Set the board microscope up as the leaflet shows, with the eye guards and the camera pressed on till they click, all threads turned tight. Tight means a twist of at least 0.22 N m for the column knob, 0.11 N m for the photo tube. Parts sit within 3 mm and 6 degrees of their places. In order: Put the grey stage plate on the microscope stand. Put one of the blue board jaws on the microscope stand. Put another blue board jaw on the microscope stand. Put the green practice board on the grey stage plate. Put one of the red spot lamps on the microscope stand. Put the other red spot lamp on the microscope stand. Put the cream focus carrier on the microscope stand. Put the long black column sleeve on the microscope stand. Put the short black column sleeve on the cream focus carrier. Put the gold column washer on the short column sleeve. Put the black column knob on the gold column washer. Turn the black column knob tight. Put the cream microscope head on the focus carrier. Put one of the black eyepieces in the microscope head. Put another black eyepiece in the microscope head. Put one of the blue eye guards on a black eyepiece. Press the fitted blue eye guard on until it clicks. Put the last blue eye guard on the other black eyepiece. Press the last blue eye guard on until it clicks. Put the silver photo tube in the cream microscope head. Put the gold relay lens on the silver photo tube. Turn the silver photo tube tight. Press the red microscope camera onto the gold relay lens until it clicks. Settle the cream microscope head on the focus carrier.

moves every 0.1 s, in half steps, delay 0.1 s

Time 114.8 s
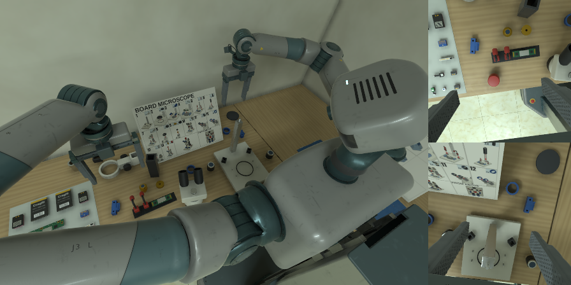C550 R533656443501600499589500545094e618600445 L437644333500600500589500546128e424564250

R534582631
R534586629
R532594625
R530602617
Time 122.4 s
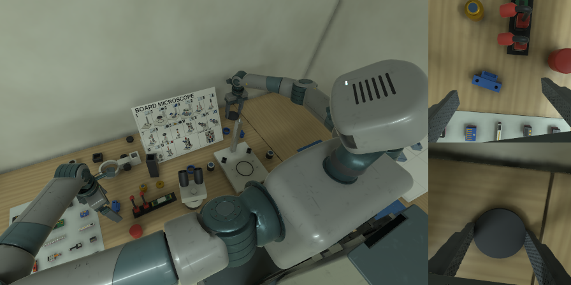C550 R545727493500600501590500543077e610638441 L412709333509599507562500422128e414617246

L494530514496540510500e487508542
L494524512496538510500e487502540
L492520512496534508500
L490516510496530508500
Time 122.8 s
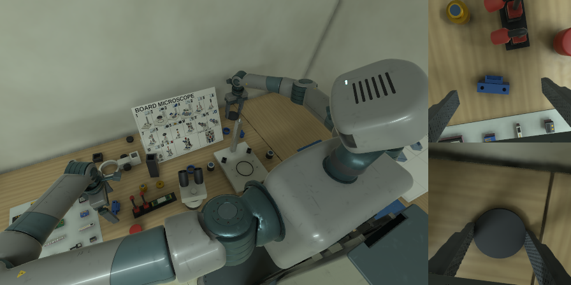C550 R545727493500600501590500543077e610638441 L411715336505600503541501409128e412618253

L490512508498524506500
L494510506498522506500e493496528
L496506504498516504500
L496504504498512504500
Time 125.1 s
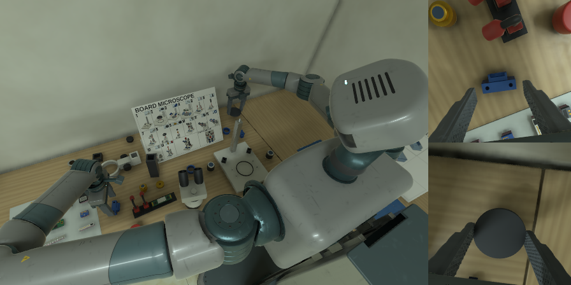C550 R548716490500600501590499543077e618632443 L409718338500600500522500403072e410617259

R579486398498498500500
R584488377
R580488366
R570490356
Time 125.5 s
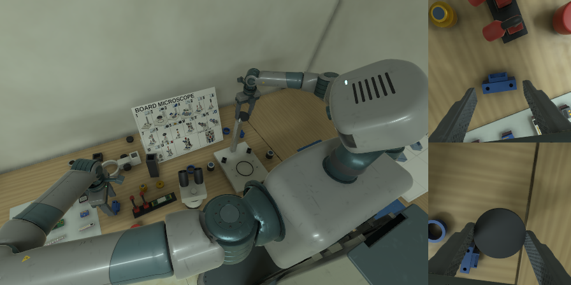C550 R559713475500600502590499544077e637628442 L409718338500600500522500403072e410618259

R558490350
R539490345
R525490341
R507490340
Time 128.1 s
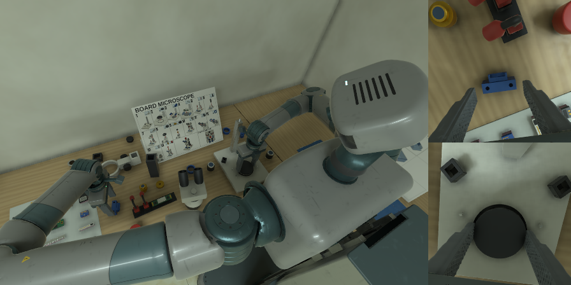C550 R554719392500600500590500545077e624646439 L409718338500600500522500403072e410618259

R502510500
R502508500
R502506498
hold
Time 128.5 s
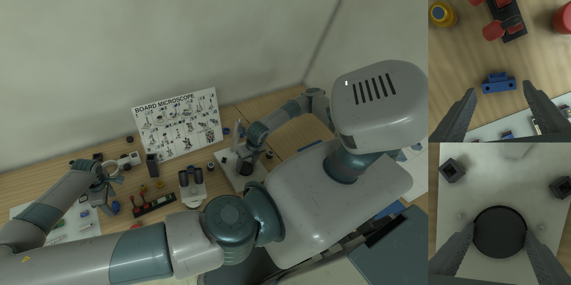C550 R554721392500600500590500545077e624647439 L409718338500600500522500403072e410618259

hold
hold
hold
R502500500500500500515 L502510500
L502522500
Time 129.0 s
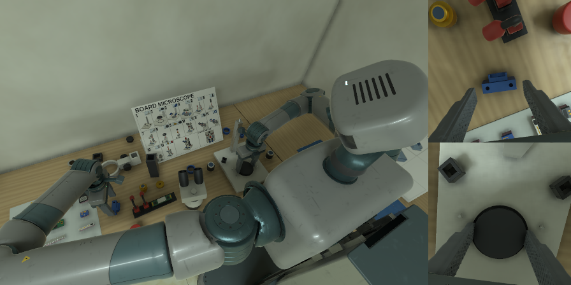C550 R554721392500600500589500545077e624647439 L409718338500600500522500403072e410618259

L502536500
L502540500
L502534498
L502526498
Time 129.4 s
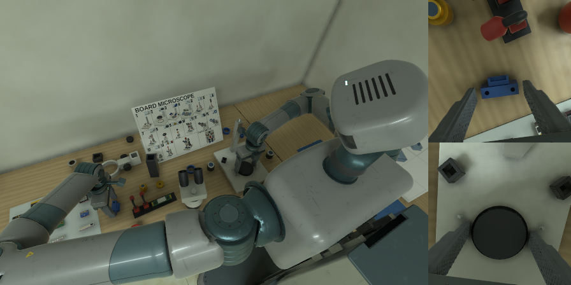C550 R554721392500600500589500545092e624647439 L409724338500600500522500403072e410619261

hold
hold
hold
L504498500500500500460
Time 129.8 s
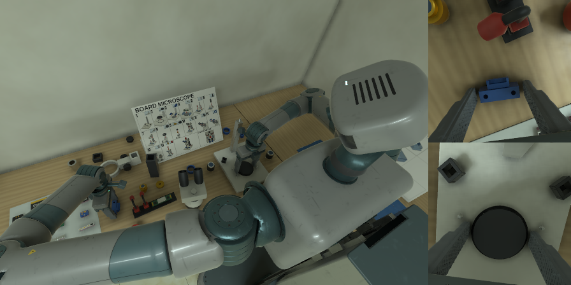C550 R554721392500600500589500545092e624647439 L409726338500600500522500403072e410620262

L504498500500500500460
L504498500500500500460
L502498498500500500490
L502498498500500500490
L502498498500500500490
hold
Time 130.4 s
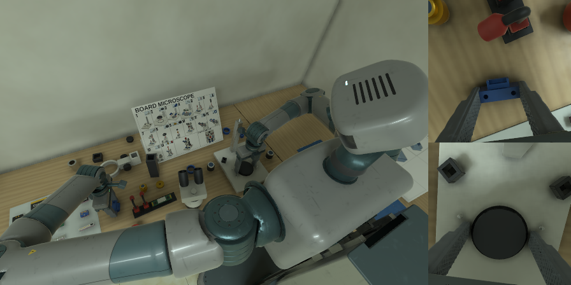C550 R554721392500600500589500545092e624647439 L409727338500600500522500403058e410620262

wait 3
R502478498
R502456498500504502500e492470508
R502428500502522502500
R504412500500544500500
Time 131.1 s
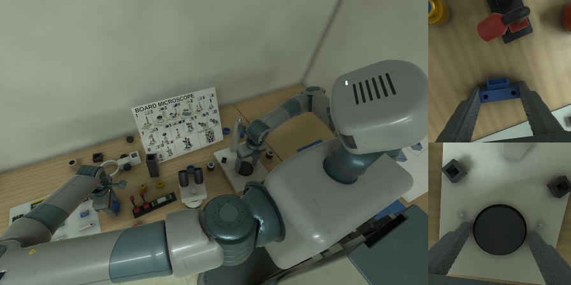C550 R554717392500600500590500543092e624645440 L409727338500600500522500403058e410620262

R504412500500568500500
R504420502500582500480
R504430502500590500500
R504434502500594500500
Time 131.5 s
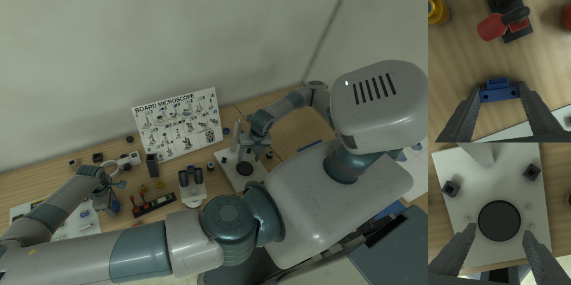C550 R554703392500600501600500506072e623639441 L409727338500600500522500403058e410620262

R506434504498594500500
R506436506498594500500e500470506
R510440510500592500500e506466508
R512446516500590500500
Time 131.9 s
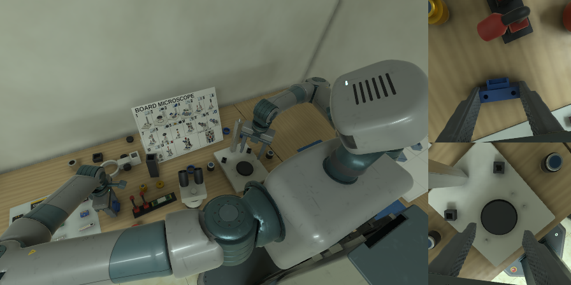C550 R555692393500600500588500452072e623635442 L409727338500600500522500403058e410620262

R517464526500586500500
R521486535500582500500
R525506545500584500500
R526514551500588500500
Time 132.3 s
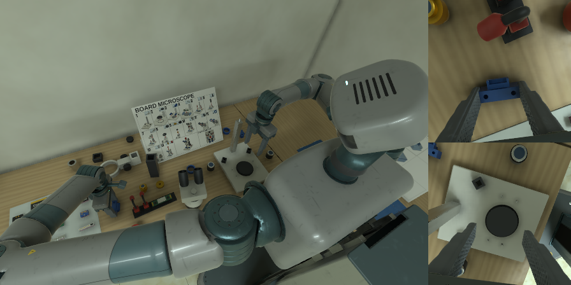C550 R557686397500600500553500415072e627631443 L409727338500600500522500403058e410620262

R526518553500592500500
R524518555500594500500
R522520555500594500500e552508490
R520520557500594500500
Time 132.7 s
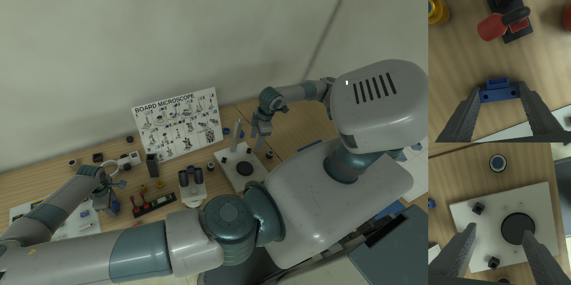C550 R561690407500600500502500400072e637634442 L409727338500600500522500403058e410620262

R516518560502594500500
R512518560502594500500 L502498500
R510520560502594500500
R508520558500592502500
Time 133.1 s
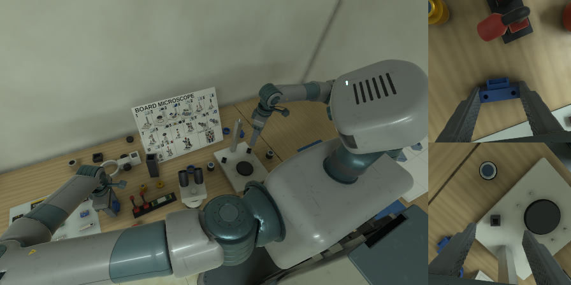C550 R563693417500600500448500414072e644635440 L409727338500600500522500403058e410620262

R504520558500592502500
R500520558502594500500
R496520558502594500500
R494518558502594500500e496510498
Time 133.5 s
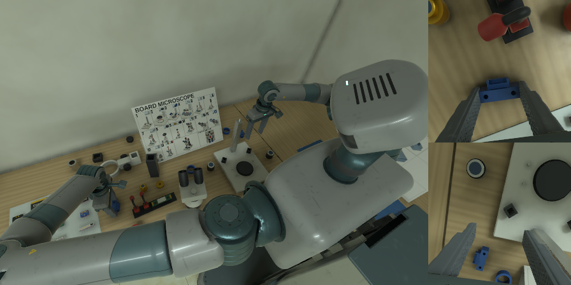C550 R564697427500600499411500455072e648638438 L409727338500600500522500403058e410620262

R492518558500592500500
R488518558502592500500
R486518558502594500500
R484518557502594500500
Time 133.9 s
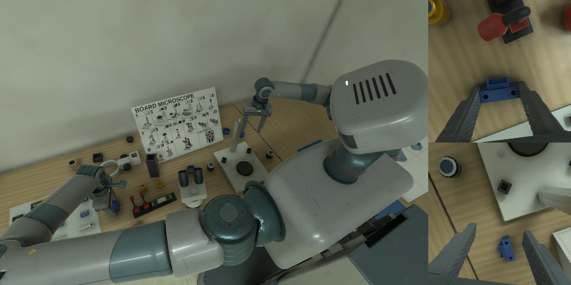C550 R562700437500600500400500508072e647640438 L409727338500600500522500403058e410620262

R480518555500594500500
R478518553500594500500
R476522553502592500500
R477526549502590500500
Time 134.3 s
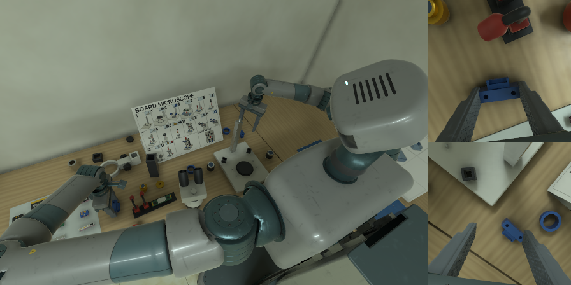C550 R558703447500600499420501560072e643644438 L409727338500600500522500403058e410620262

R481546539502580502500
R487562528502568502500
R492564516502544502500
R498554508502524500500e490522492
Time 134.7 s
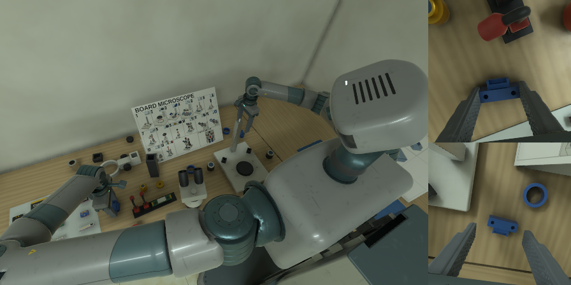C550 R554712453500600500455500589072e638649437 L409727338500600500522500403058e410620262

R500532502
hold
hold
hold
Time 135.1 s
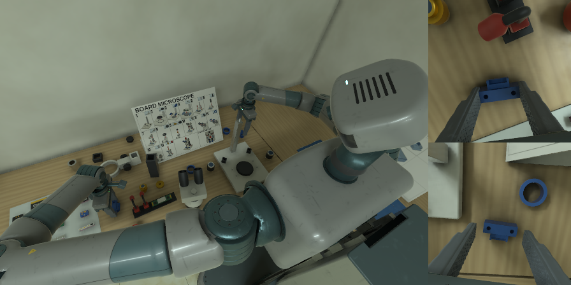C550 R554717454500600500461500592072e637652436 L409727338500600500522500403058e410620262

hold
R504510502
R504524502
R504538502498500500500
R502542500
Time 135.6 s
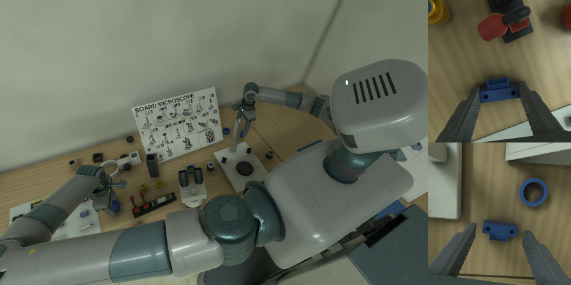C550 R554719454500600500461500592072e637652435 L409727338500600500522500403058e410620262

R502536500
R502528500
R502514500
hold
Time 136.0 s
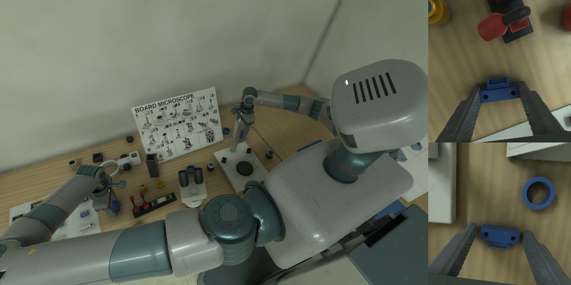C550 R554726455500600499461501592072e637656434 L409727338500600500522500403058e410620262

hold
R502498500500500502460
R502498500500500502460
R504498498500500500460
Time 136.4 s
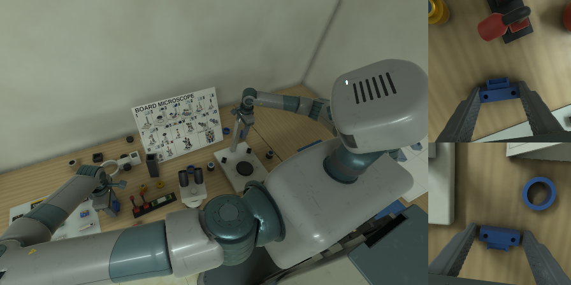C550 R554727455500600500461500592064e637656434 L409727338500600500522500403058e410620262

R504498498500500500490
R502498498500500500490
R502498500500500500490
hold
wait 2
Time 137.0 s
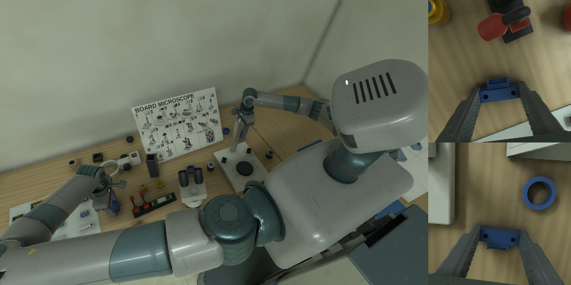C550 R554726455500600499461500592057e637656434 L409727338500600500522500403058e410620262

hold
L502478500
L502454500
L504418500
L506388500500498500500
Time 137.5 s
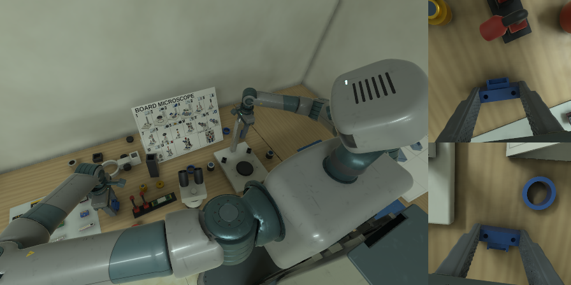C550 R554726455500600499461501592057e637656434 L409722338500600500522500403058e410619261

L514362502
L522352505500496500500
L534364511500496500500
L546388515500494500500e496476508
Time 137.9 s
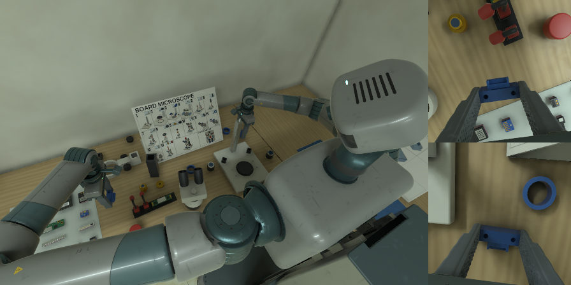C550 R554726455500600499461500592057e637656434 L411700339500600501524501403058e411615255

L565420522e491482526
L585444529500496498500e489486542
L611458539500496500500e486490562
L631460546500494500500e484490583
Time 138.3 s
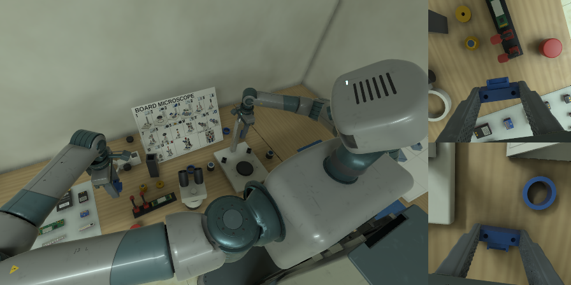C550 R554726455500600499461500592057e637656434 L425686344500600501527501404058e410611260

L646462552500494500500e483488603
L652464551500494498500e488486622
L654468553500494498500e492482638
L654472551500494498500
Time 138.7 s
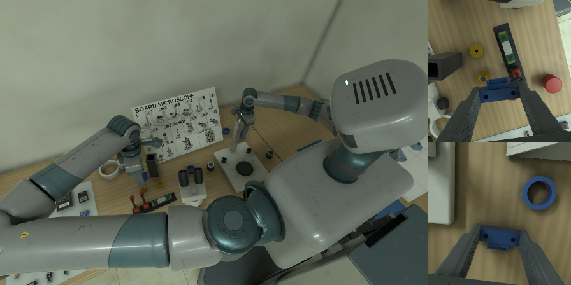C550 R554727455500600499461500592057e637656434 L449680353499600501531501405058e407608278

L656478553500494498500
L656482553500494498500
L658486553500494498500
L656490553500494498500e552488685
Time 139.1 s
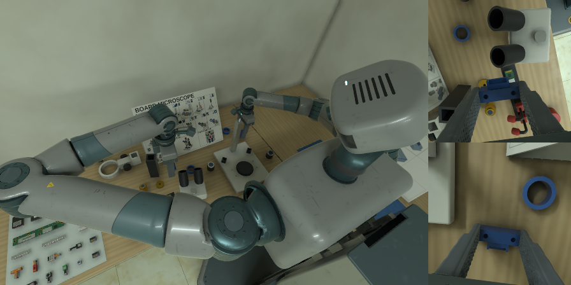C550 R554727455500600499461501592057e637656434 L472677361499600500534501406058e409606300

L658496553500494498500e566490684
L656500553500494498500e585490682
L656504553500494498500
L654510551500494498500
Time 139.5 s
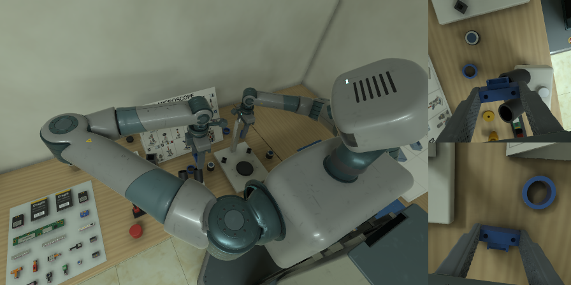C550 R554727455500600500461500592057e637656434 L498677370499600500537500407058e420604332

L652512551502492498500
L646516550
L627518542502494498500
L605524535
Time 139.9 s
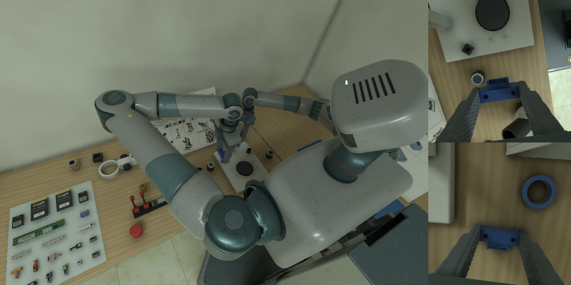C550 R554727455500600499461500592057e637656434 L524679379500600500541500409058e439605359

L579546526502496500500
L559572518502496500500
L540608513502496500500
L526630509502496498500
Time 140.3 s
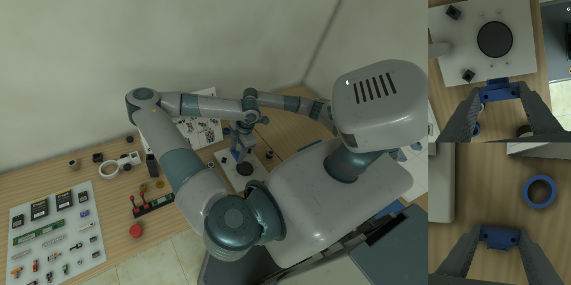C550 R555727455500600500461500592057e637656434 L538688384499600500543500410058e454611371

L516632504500496498500e518592501
L508618500
L504590498
L500564498502500500500
